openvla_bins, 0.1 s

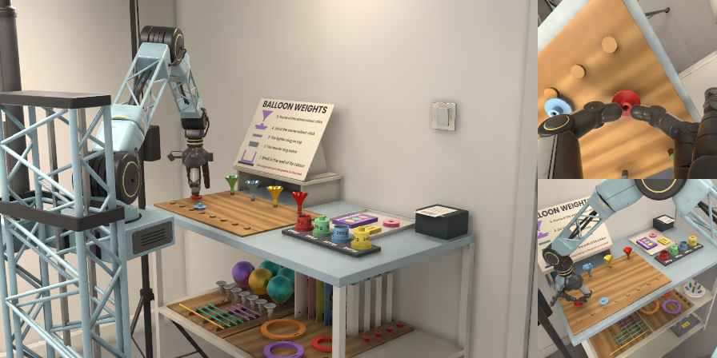R -268 52 2454, 1 98 20, -1 -20 98, 10, tips 0 -20 158, 30 116 164, 0 14 160, -30 114 166. Camera 584, -1 -98 -20

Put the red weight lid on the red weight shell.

134 124 121 128 128 128 0 128 128 128 128 125 130 128 126 127 128 126 129
